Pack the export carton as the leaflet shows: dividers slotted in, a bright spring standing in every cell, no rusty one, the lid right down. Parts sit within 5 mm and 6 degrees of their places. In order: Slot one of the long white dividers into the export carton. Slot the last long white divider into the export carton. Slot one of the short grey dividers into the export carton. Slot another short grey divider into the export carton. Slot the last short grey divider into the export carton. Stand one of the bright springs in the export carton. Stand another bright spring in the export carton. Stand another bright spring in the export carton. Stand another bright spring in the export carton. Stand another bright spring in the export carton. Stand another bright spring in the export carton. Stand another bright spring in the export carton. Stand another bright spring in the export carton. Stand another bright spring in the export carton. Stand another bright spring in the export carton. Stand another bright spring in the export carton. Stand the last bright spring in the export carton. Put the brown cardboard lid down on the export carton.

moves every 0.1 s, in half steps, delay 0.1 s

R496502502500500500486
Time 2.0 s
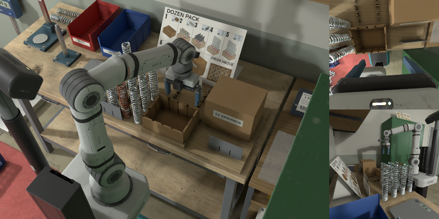C551 R506759473500600500586500450110e430681418

R491494509
R483480518500500500460
R472460533500500500461
R460444548500500500460
R453436557500500500460
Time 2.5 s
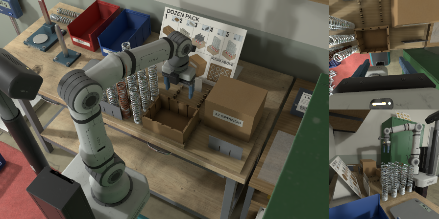C551 R502753477500600500586500450082e430681417

R451434557500500500460
R459444547500500500460
R471462536500500500463
R482480521
R491494509
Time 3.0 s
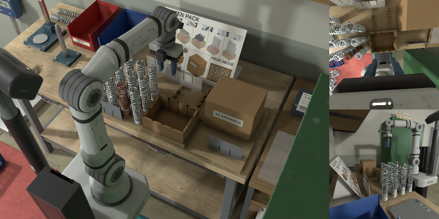C551 R493738489501600500586499449037e430681418

hold
hold
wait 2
R495502503
R494504506
hold
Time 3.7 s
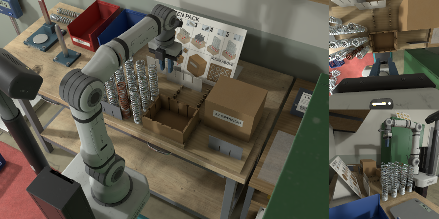C551 R492737490500600500586500449022e430681418

hold
hold
R500510509500494500500
R506520520498486501500
R511532533498478501500
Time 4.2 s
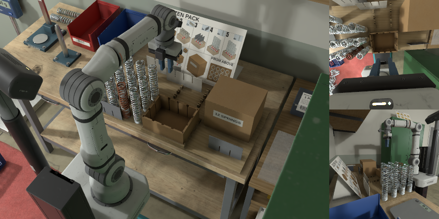C551 R492739491500600501588500452022e431681419

R514542540500472500500
R516548543500468500500
R518550547500464500500
R519550549500464500500
R519550549502464499500
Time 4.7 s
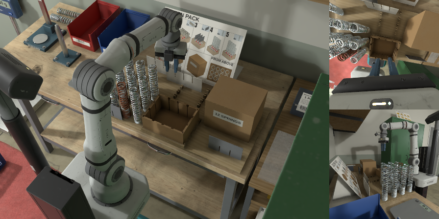C551 R498750502500600500598500479022e438682428

R518550547502464499500
R518550547499464498500
R521550548499464498500
R521550548500464500500
R518550547500464500500
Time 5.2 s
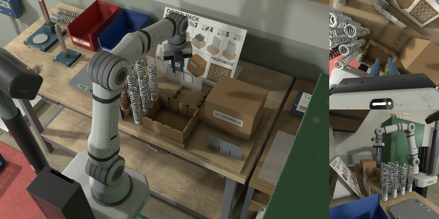C551 R504763514500600499599500513022e446685441

R518550547502464499500
R518550547502464499500
R518550547500466500500
R518550547500466500500
R518550547500464500500
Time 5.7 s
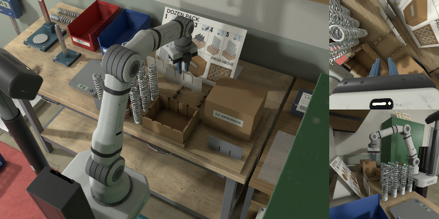C551 R509776526500600500589500545022e454691454

R520550546502464499500
R520550546502464499500
R520550546500464500500
R518548547499466498500
R517548545501466497500
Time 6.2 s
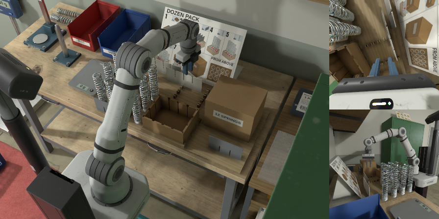C551 R516789538499600500569501573022e462700466

R516544539502468499500
R513532529500478500500
R509522520500486500500
R501512511502492499500
hold
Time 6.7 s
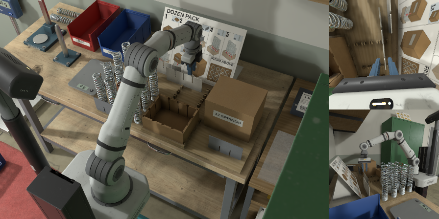C551 R519798547500600500551500586022e467708475

hold
hold
R488514507
R481528512
R480542513
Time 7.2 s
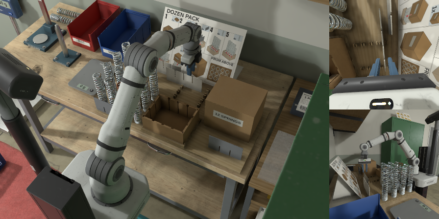C551 R518800547500600500551500586022e467708476

R483548511
R488544507
R493534504500500500478
R496520502
R498510501
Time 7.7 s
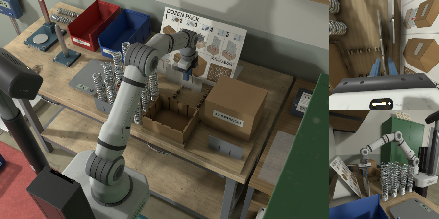C551 R515810549500600500551500586016e467711479

hold
hold
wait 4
R499502498
hold
hold
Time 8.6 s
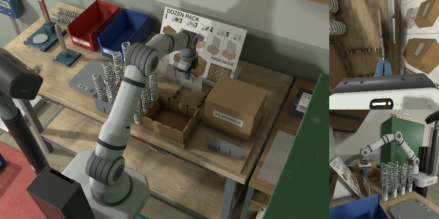C551 R515810549500600500551500586002e467711480

hold
R496484502
R496462502
R498434501
R498412501
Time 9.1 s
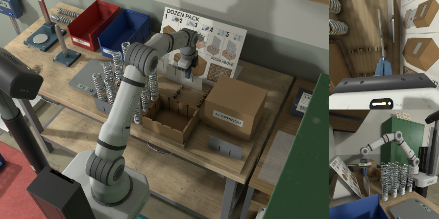C551 R515806549500600500551500586002e467710479

R497400499
R496400493
R498420467499500503500
R500446436
R499482412502500504500
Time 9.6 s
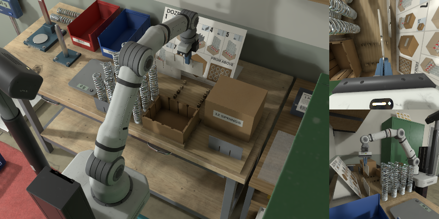C551 R515782546500600500551500586002e463703471

R493512402
R487526398500498504500
R478524399
R469516399501500502500
R462510402501500502500
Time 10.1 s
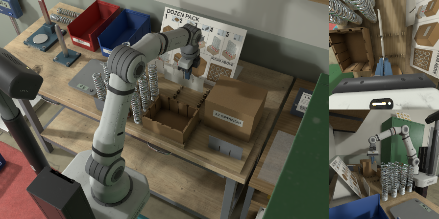C551 R513783520496600502550500586002e457691453

R458508407499500503500
R459506418499500503500
R467504438499500503500
R476502459
R486504482
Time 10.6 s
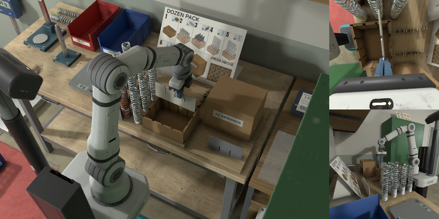C551 R503784497495600504550500586002e446684435

R494502497
hold
hold
R497504504
R496508505
R495512503
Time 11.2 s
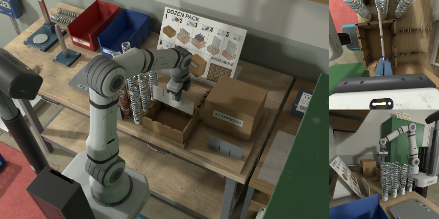C551 R502784494494600503550500586002e444683434

R496514502
R496512502
R496512502
R498512501
R502510499
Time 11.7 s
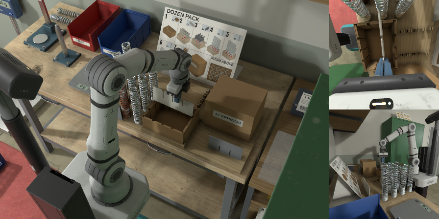C551 R501787494494600503550500586002e445684435

R504510498
R500510500
R496510502499500498500
R496510502
R496512505498500496500
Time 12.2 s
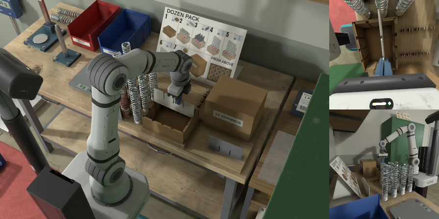C551 R502789494494600503550500586002e446684435

R496512505498500496500
R495510503498500496500
hold
hold
hold
